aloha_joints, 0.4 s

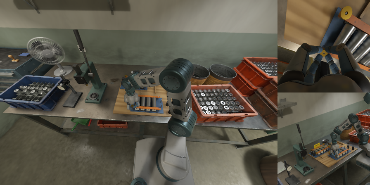R joints 13 -71 17 116 0 47 167, 408 253 898, 0 0 -100, -34 -94 0, 18, tips 0 -18 157, 19 0 157, 0 19 157, -18 0 157. Torso joints 577. Base. Head 4 50. Camera 17 169 1544, 64 5 -77, 8 -100 0
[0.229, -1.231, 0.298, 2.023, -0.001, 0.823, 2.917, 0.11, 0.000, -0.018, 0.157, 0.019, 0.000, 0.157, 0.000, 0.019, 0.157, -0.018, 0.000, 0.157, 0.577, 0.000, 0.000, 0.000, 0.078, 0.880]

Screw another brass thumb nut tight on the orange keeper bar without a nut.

[0.233, -1.233, 0.293, 2.021, 0.000, 0.830, 2.856, 0.12, 0.000, -0.021, 0.157, 0.021, 0.000, 0.157, 0.000, 0.021, 0.157, -0.021, 0.000, 0.157, 0.577, 0.000, 0.000, 0.000, 0.078, 0.880]
